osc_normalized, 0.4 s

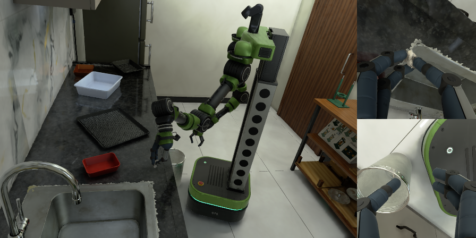R 259 -150 426, 0 0 -100, -96 26 0, 50, tips 0 -34 145, 12 33 147, -12 33 146. L 351 841 970, 16 16 -97, -74 68 0, 2, tips 0 3 146, 12 -23 146, -12 -10 149. Base. Camera 152 1713 1709, 13 -86 -50, -97 -21 11

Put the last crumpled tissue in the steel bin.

[0.000, 0.000, 0.000, 0.000, 0.000, 0.000, 0.20, 0.000, 0.000, 0.000, 0.000, 0.000, 0.000, 0.000, 0.000, 0.000, -0.002, 0.000, 0.000, 0.000, 0.000, 0.000, 1.00, 0.000, 0.000, 0.000, 0.000, 0.000, 0.000, 0.000, 0.000, 0.000, -0.059, -0.786, 0.326]
